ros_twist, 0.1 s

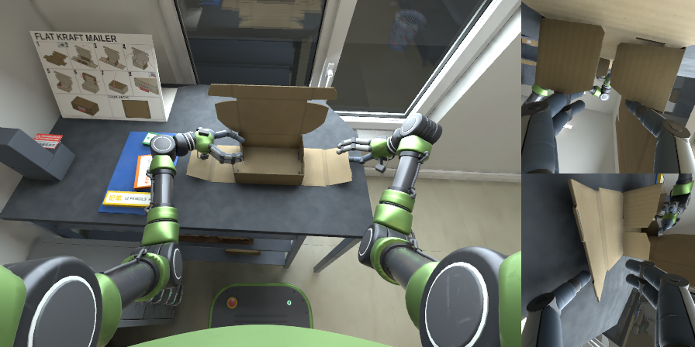R 580 -289 866, 21 83 -52, 2 53 85, 50, tips 0 -34 145, 12 33 147, -12 33 147. L 578 70 906, -11 -98 -17, 99 -9 -12, 57, tips 0 33 144, 12 -41 146, -12 -40 146. Base. Head 0 60. Camera 96 -1 1569, 50 0 -87, 0 -100 0

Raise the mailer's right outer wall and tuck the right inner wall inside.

right_twist: {linear: {x: 0.007, y: 0.087, z: 0.141}, angular: {x: 0.33, y: -0.01, z: -0.01}}
right_gripper: {position: 0.051}
right_thumb: {thumb_x: 0.000, thumb_y: -0.021, thumb_z: -0.003}
right_index: {index_x: 0.000, index_y: 0.013, index_z: 0.000}
right_middle: {middle_x: 0.000, middle_y: 0.013, middle_z: 0.000}
left_twist: {linear: {x: 0.000, y: 0.000, z: 0.000}, angular: {x: 0.00, y: 0.00, z: 0.00}}
left_gripper: {position: 0.065}
left_thumb: {thumb_x: 0.000, thumb_y: 0.000, thumb_z: 0.000}
left_index: {index_x: 0.000, index_y: 0.000, index_z: 0.000}
left_middle: {middle_x: 0.000, middle_y: 0.000, middle_z: 0.000}
cmd_vel: {linear: {x: 0.000, y: 0.000}, angular: {z: 0.00}}
head: {pan: 0.00, tilt: 0.00}
